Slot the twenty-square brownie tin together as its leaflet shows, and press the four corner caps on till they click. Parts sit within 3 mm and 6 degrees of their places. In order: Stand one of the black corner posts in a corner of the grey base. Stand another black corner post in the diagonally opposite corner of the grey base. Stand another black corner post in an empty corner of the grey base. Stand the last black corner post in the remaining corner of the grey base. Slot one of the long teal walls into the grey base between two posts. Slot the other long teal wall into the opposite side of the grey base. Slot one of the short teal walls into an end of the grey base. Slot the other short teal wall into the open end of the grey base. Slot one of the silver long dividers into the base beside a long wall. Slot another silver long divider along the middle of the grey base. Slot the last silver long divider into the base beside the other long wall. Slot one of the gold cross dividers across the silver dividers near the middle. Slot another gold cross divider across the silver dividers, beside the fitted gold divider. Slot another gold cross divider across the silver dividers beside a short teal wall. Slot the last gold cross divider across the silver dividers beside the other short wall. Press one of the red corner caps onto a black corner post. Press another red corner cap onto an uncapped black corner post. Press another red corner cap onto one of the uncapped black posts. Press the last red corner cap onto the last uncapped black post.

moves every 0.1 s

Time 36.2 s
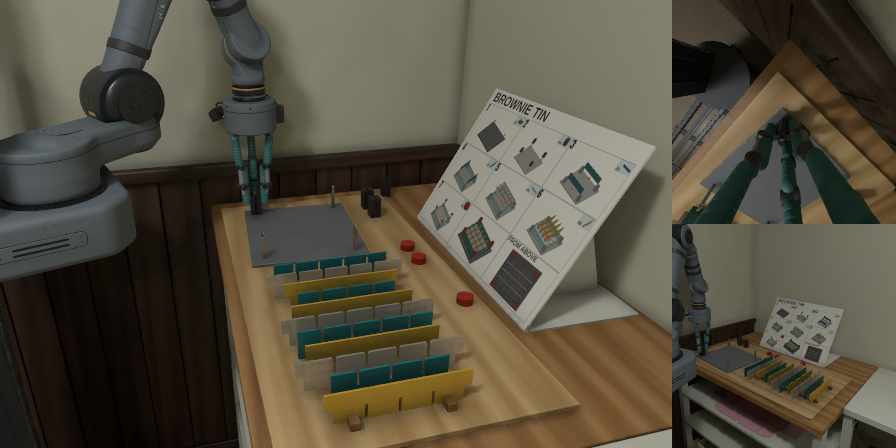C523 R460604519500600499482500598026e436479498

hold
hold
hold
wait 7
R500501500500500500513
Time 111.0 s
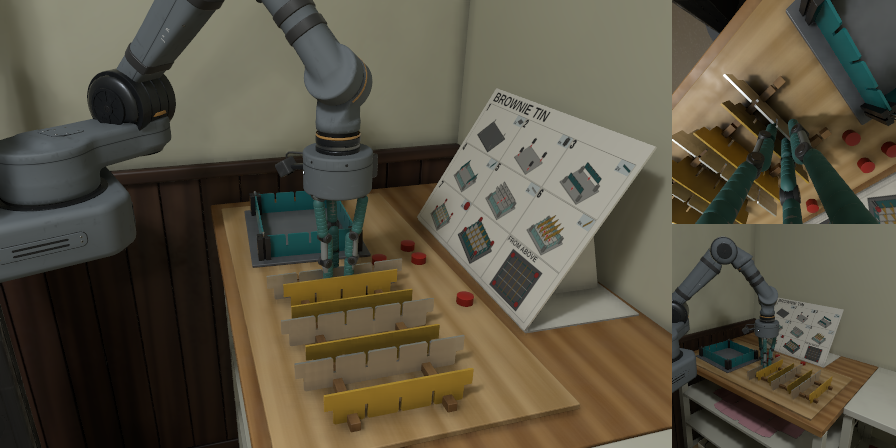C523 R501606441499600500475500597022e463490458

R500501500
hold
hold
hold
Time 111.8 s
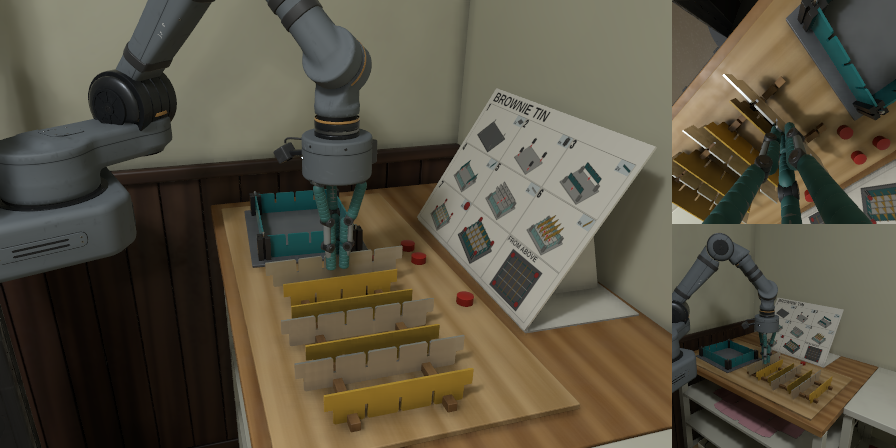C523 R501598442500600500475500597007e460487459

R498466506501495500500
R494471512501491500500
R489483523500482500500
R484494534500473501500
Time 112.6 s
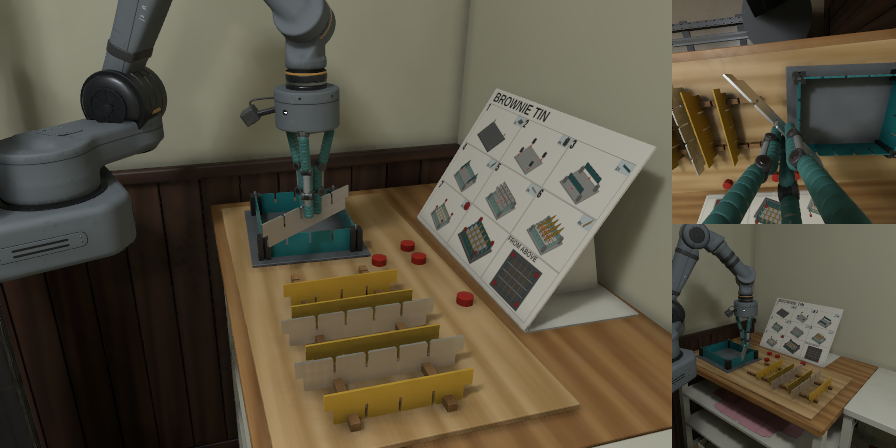C523 R489588467500600499418501557007e443478473

R480500540500467501500
R481500540501467501500
R481500540501468501500
R481500539500469500500
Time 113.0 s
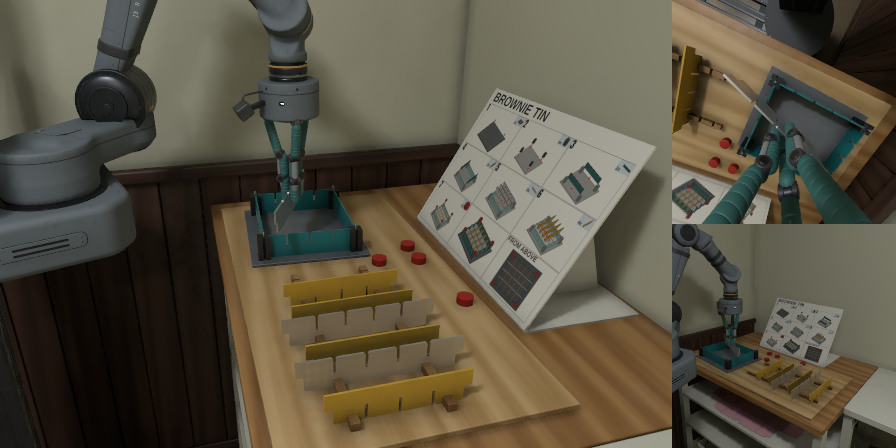C523 R481588484500600499401500510007e436477480

R483502535500472500500
R486506529501477501500
R492510518501486501500
R497512507501494500500
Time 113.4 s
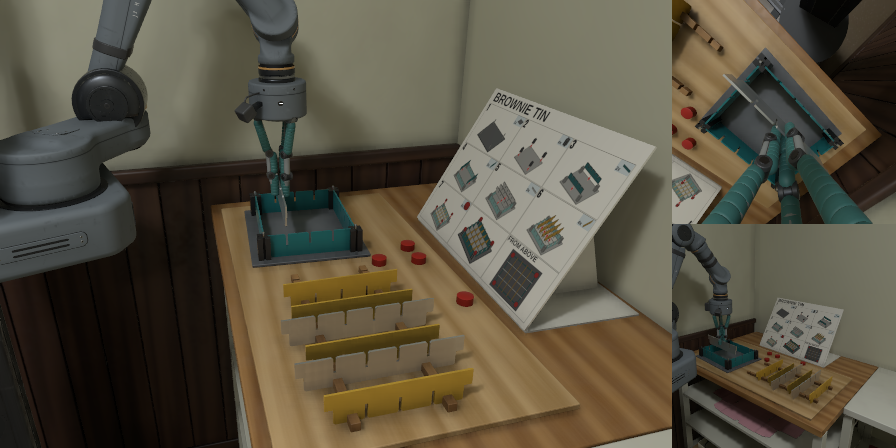C523 R476591495500600499402500481007e433477485

R499507501
hold
hold
hold
hold
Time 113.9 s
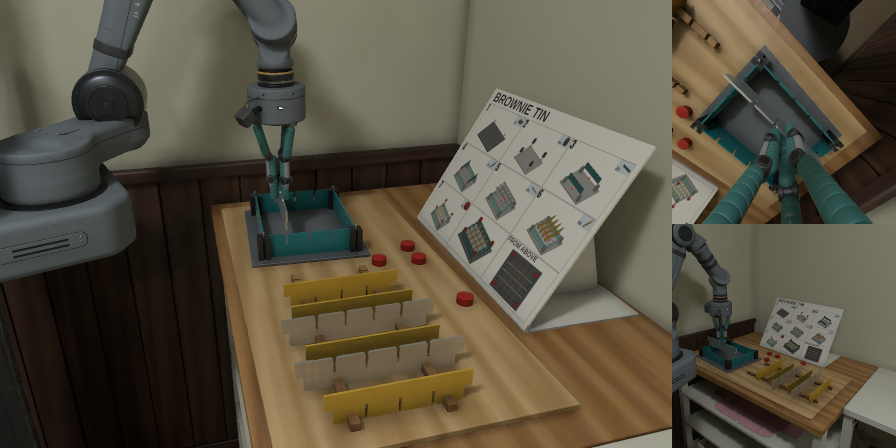C523 R476592495500600500402500481007e434478486

hold
hold
R500502500499500500500
R500503501
R501504501
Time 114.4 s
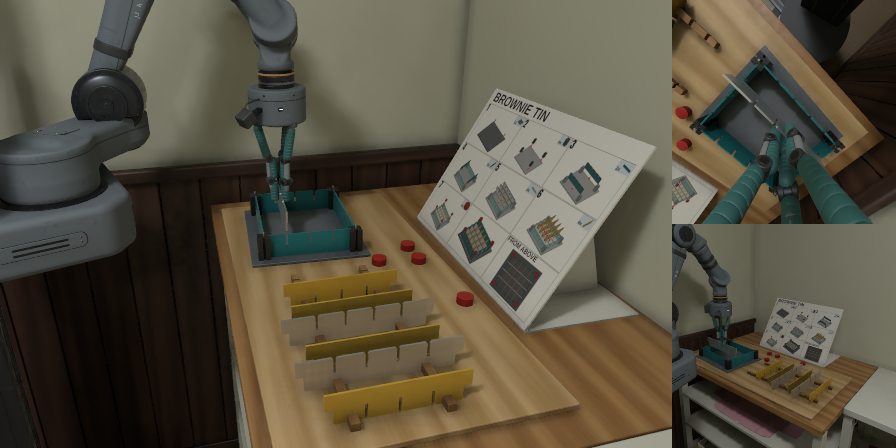C523 R476593495500600499402500481007e434478486

R500504500
R500504500
R500504500
R500503500
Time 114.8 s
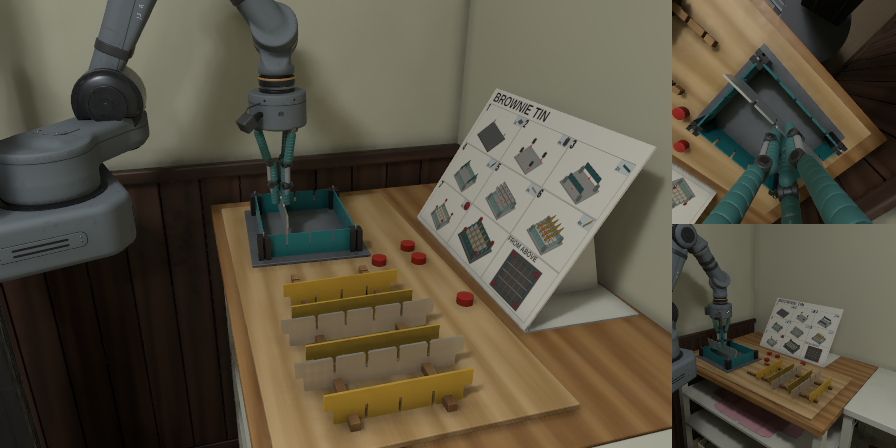C523 R476595495500600499402500481007e436479487

hold
hold
R500504500
R500510500e505506504
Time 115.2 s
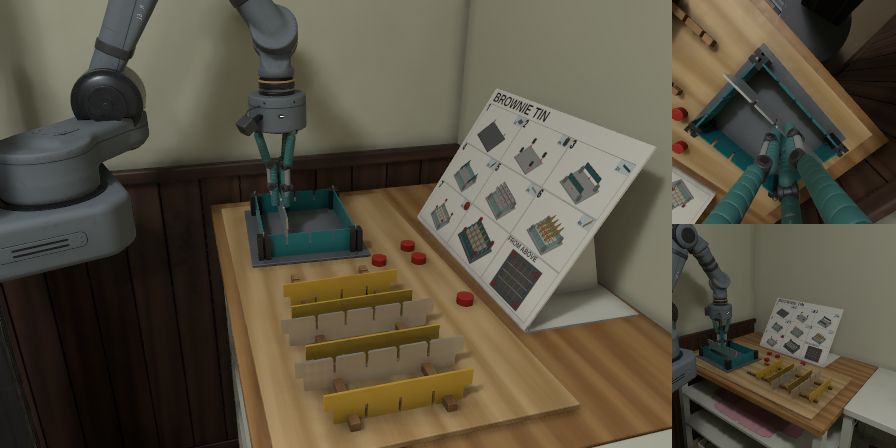C523 R476597495500600499402500481007e436479487

R500515500
R499517500
R500515500
R500511500
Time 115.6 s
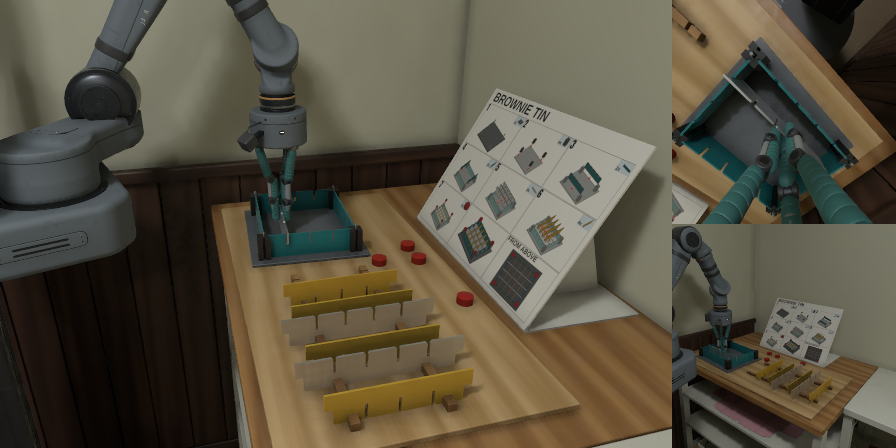C523 R476603495500600499402500481007e440482488

R500506500
hold
hold
R500501500500500500514
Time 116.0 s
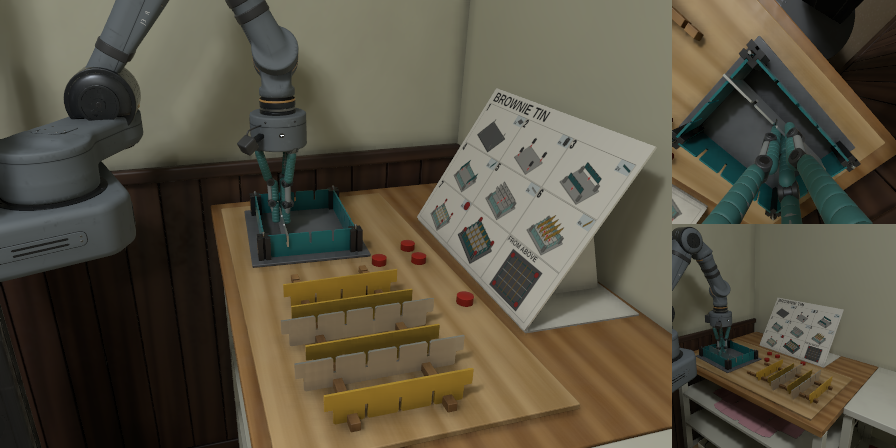C523 R476604495500600499402500481008e441483489

hold
hold
hold
hold
hold
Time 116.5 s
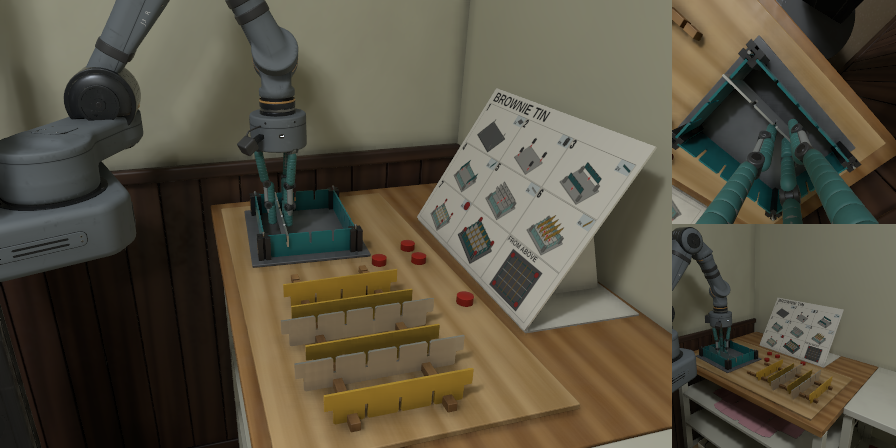C523 R476605495500600499402500481021e442483489

R500496500
R500490500
R501480499
R501470497500501501500
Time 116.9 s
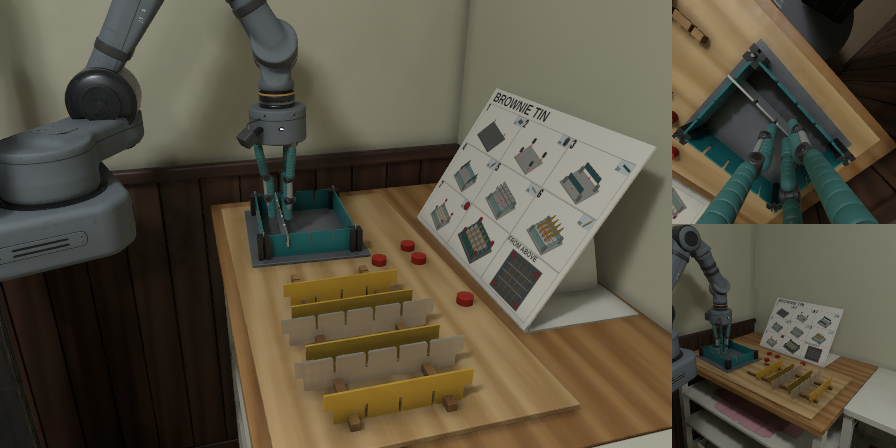C523 R476600495500600499402500481021e438481488

R505471487500506501503
R511483472500512500500
R515493460500516500500
R518498453500519501500
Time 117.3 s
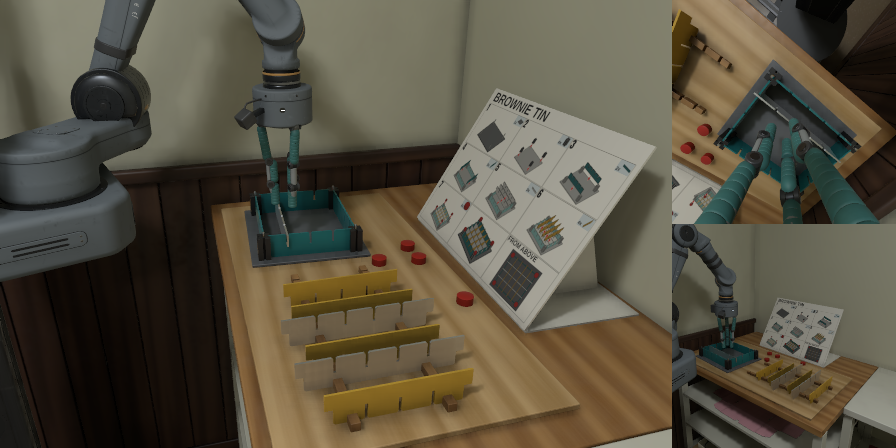C523 R480591484500600499400500496024e436477481

R519500450500520500500
R519501449499521500500
R519500449499521500500
R519500450499521500500
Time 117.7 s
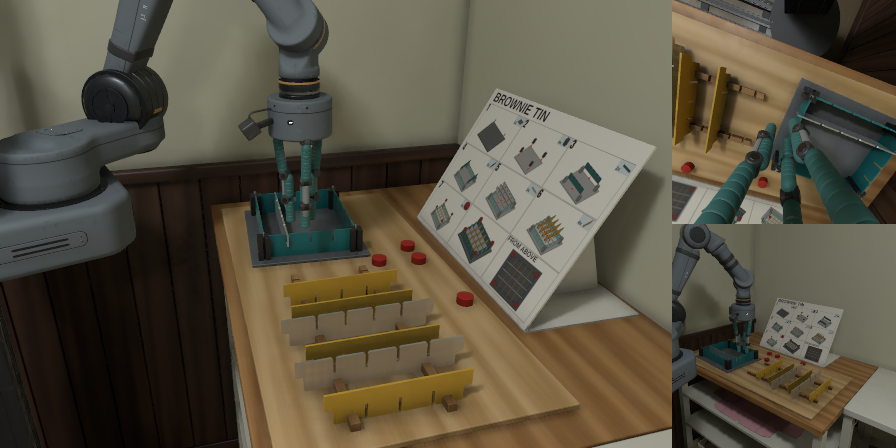C523 R488591462499600499404499528024e445478471

R519500449500520499500
R518500450500520499500
R518500450499521500500
R519500450499521500500
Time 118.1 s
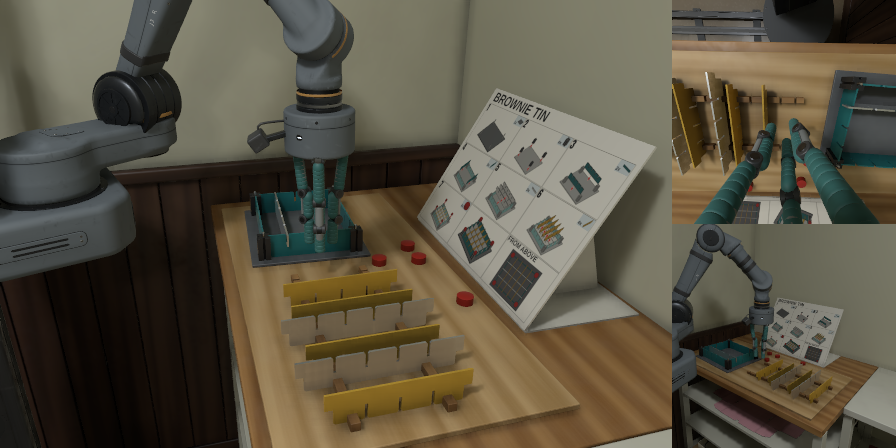C523 R496591440499600500417499556024e454481459

R520500450500520499500
R519500449500520499500e518513470
R519500449499520500500
R519500450499521500500
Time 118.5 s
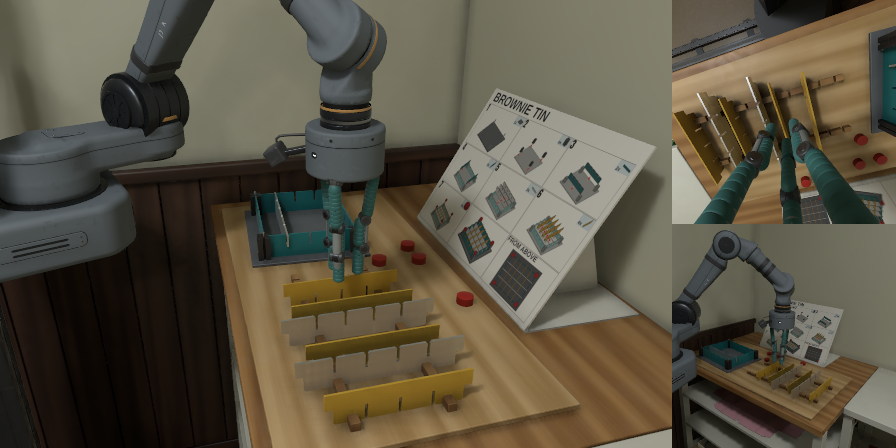C523 R504591418499600500439499579024e463486445

R519500450500521499500
R519500450500520499500
R517503454499518499500
R515508462499515499500
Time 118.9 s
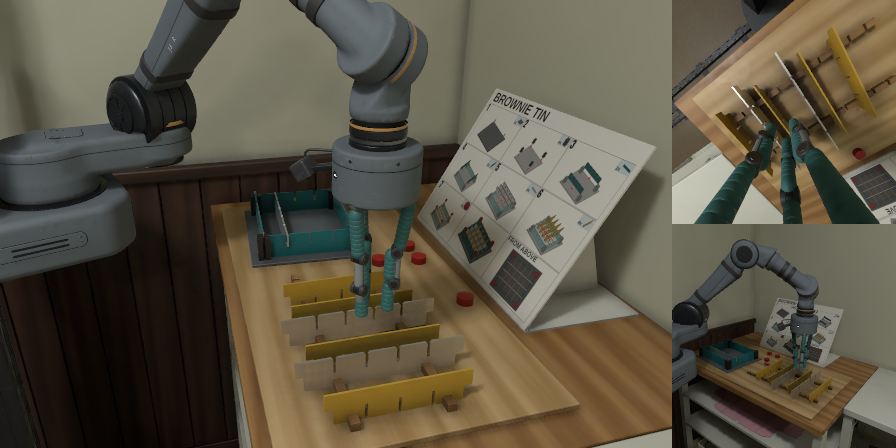C523 R512592396499600500465499594024e471493429

R510512474499511499500
R505514488
R501511498
R500505501
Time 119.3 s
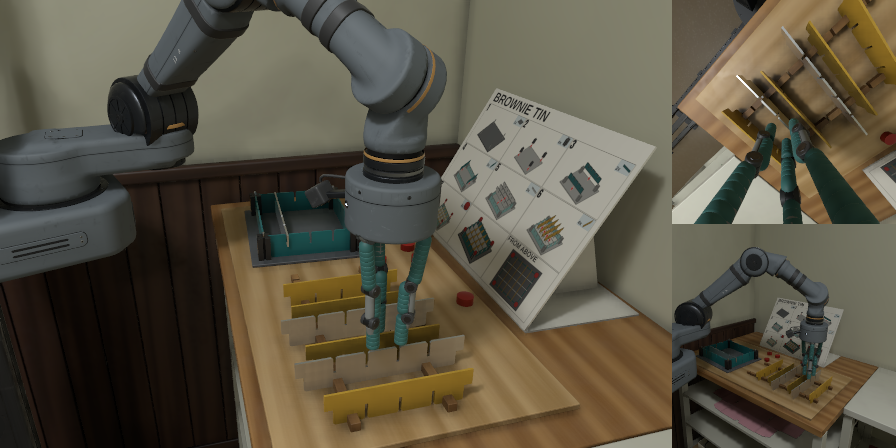C523 R515597389499600500475500597024e475497423

hold
hold
hold
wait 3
R500504500
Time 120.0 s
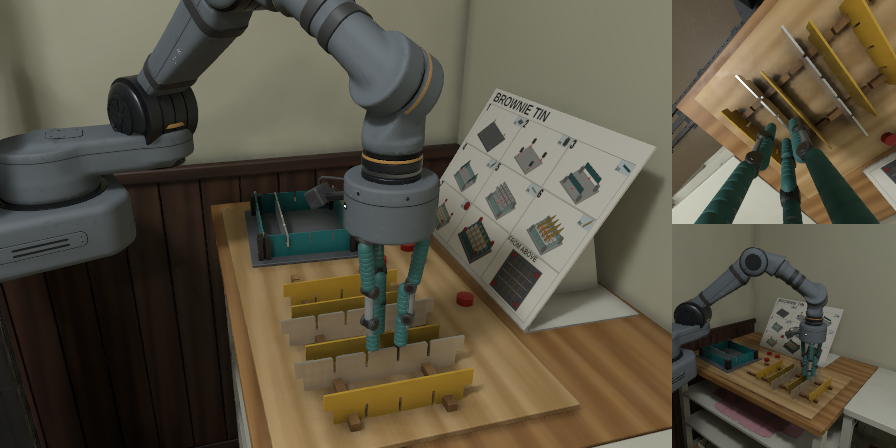C523 R515597389499600500474500597024e475497424

R500508500
R500514501
R500517501
R500515500
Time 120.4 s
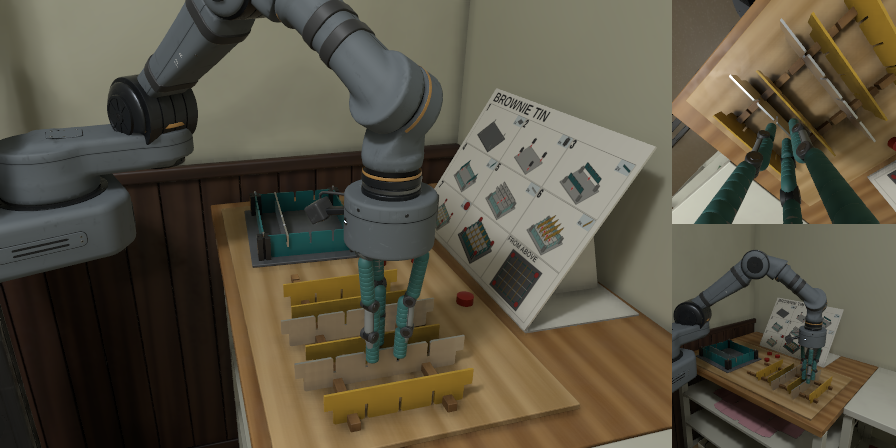C523 R515603389499600500474500597024e476500423

R500511499500500500475
hold
R500502500
R500501500
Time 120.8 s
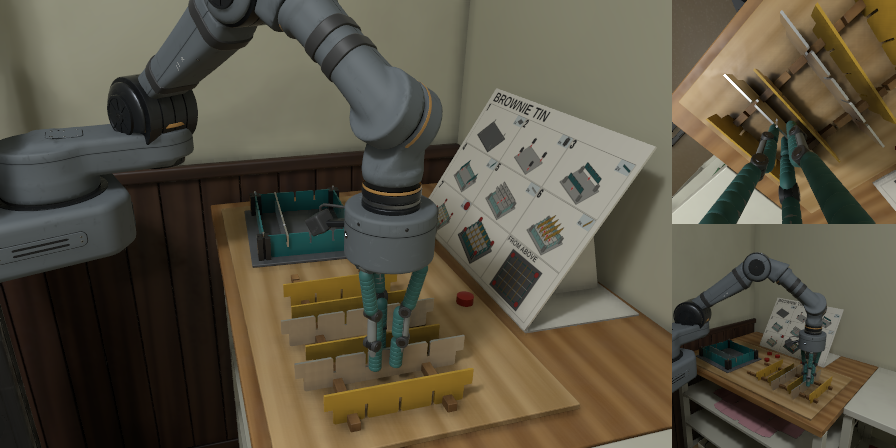C523 R515605389499600500474500597015e477501422

hold
hold
R500495500
R500487500
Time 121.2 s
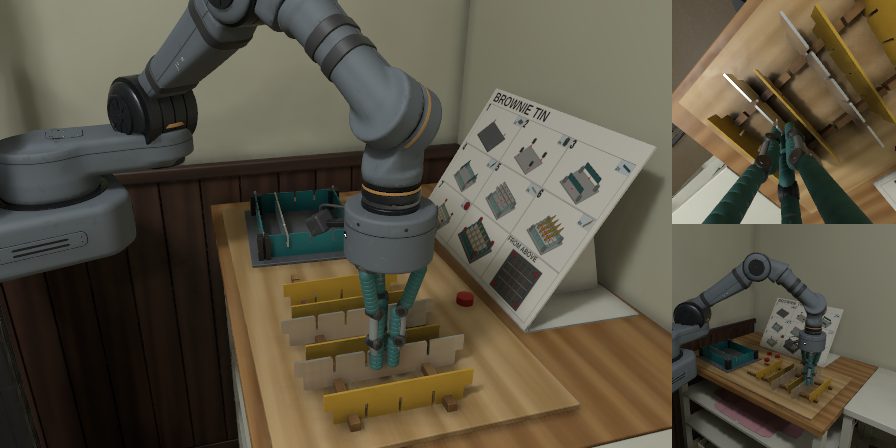C523 R515605389499600500475500597007e477501422

R500476500
R499468501
R498466506500502500500
R497470513501506500500
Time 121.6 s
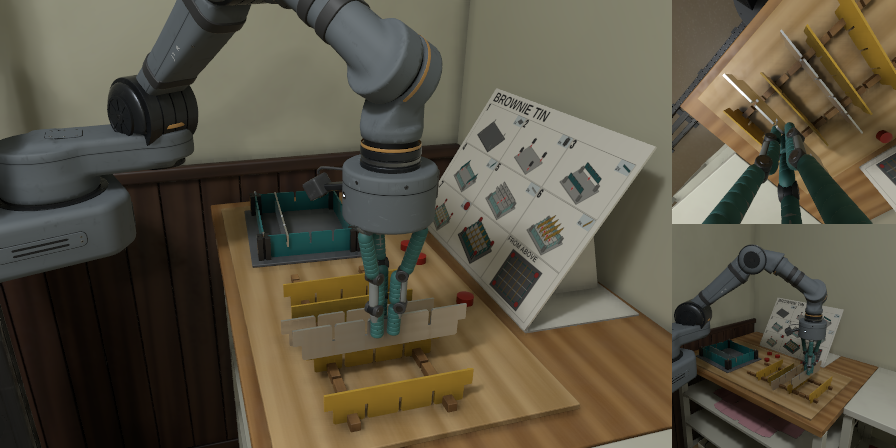C523 R515593390500600500476500597007e473495425

R493482526501512500500
R489494539500517501500
R486499547500520501500
R485499550500521501500
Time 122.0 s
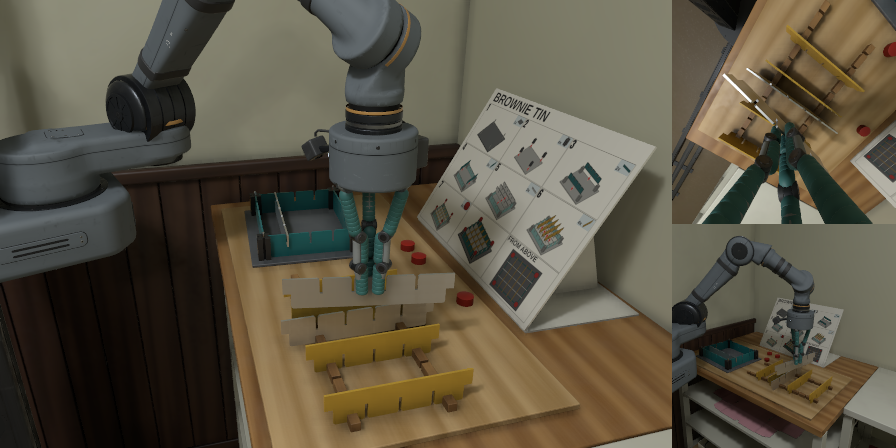C523 R510588406500600500499500600007e467489437

R485499550500521501500
R485500549500522501500
R486500550500522500500
R486500550501522500500
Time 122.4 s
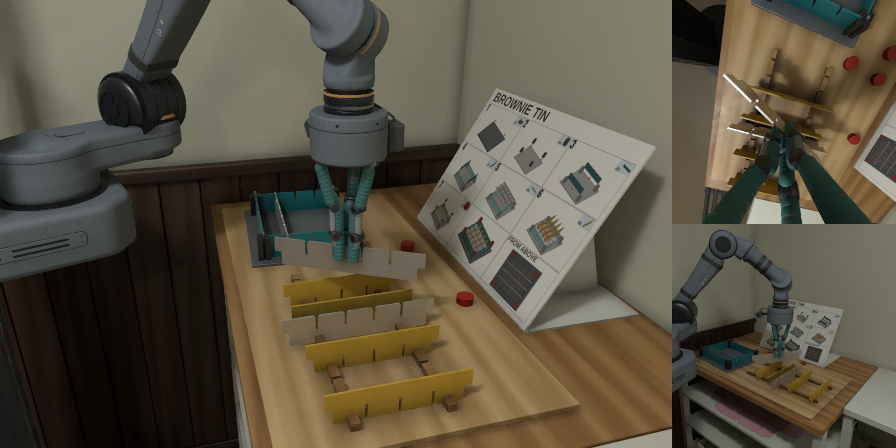C523 R504588427500600500532500595007e459485452

R485500550501522501500
R485500549500522501500e482498530
R486500549500521501500
R485499550500521500500
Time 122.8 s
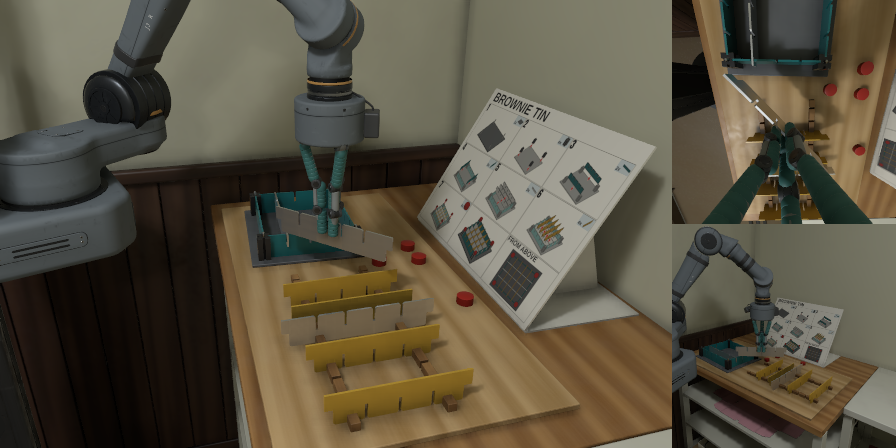C523 R498588449499600500561501579007e451483465

R486499549500522500500
R486500549501522500500
R486500550501522500500
R485500550500522500500
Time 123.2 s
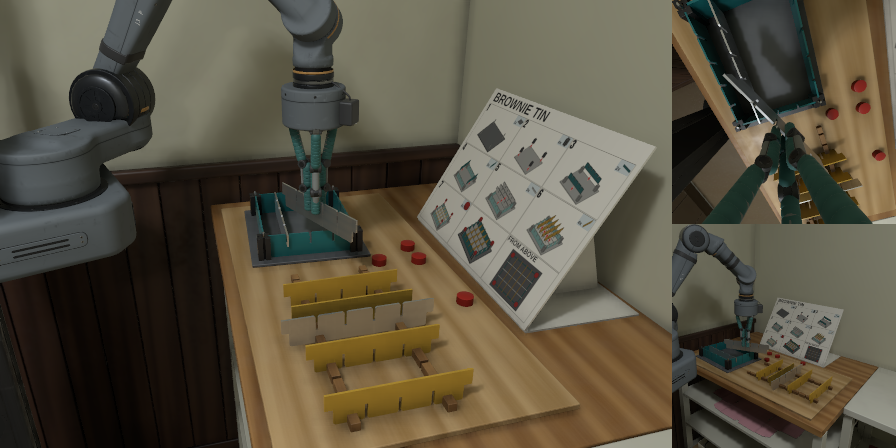C523 R492588471500600500584500555007e443481477

R485500549500521501500
R486500548501521500500
R489503542501518500500
R490506533501514500500
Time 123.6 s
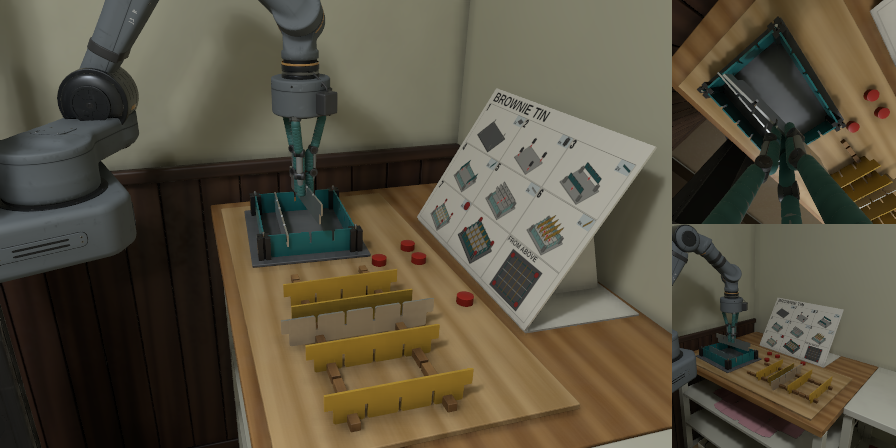C523 R486588492499600500596501527007e437482486

R495510519501509500500
R498511507
R500507501
R500502500
